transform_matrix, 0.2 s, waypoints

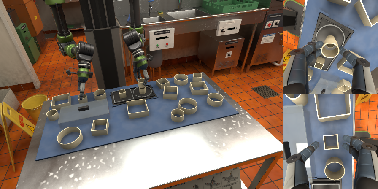R 412 -177 69, 1 -34 -94, -100 -4 0, 60, tips 0 -39 146, 12 38 147, -12 38 147. L 444 163 94, 0 1 -100, 94 34 0, 37, tips 0 27 146, 12 -27 147, -12 -27 147. Base. Camera 1277 -9 626, -79 16 -59, 24 97 -6
right matrix: 0.035 -0.999 0.013 0.412 -0.940 -0.037 -0.338 -0.177 0.338 0.000 -0.941 0.069; gripper: 0.060; thumb: 0.000 -0.039 0.146; index: 0.012 0.038 0.147; middle: -0.012 0.038 0.147
left matrix: -0.342 0.940 -0.003 0.444 0.940 0.342 0.006 0.163 0.007 -0.001 -1.000 0.094; gripper: 0.037; thumb: 0.000 0.027 0.146; index: 0.012 -0.027 0.147; middle: -0.012 -0.027 0.147
base: 0.000 0.000 0.000

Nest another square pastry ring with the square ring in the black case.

right matrix: 0.034 -0.999 0.013 0.412 -0.940 -0.037 -0.339 -0.177 0.339 -0.001 -0.941 0.065; gripper: 0.058; thumb: 0.000 -0.036 0.146; index: 0.012 0.036 0.147; middle: -0.012 0.036 0.147
left matrix: -0.342 0.940 -0.003 0.443 0.940 0.342 0.006 0.163 0.007 -0.001 -1.000 0.093; gripper: 0.022; thumb: 0.000 0.022 0.144; index: 0.012 -0.023 0.146; middle: -0.012 -0.023 0.146
